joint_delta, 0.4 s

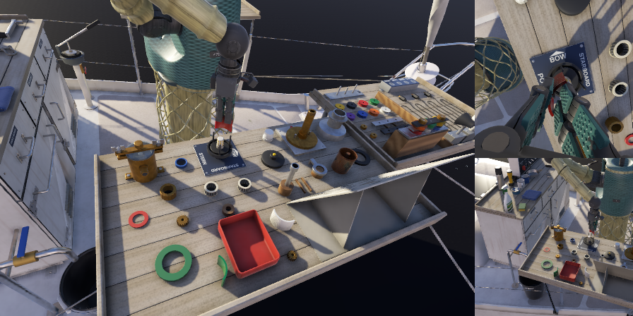R joints 141 37 41 127 -63 -59 16, 569 -144 160, 0 0 -100, 76 -65 0, 13. Torso joints 617. Base. Camera 1131 -470 629, -57 41 -71, 48 87 12

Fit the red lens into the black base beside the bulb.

R497499499500497503497496 B500500500
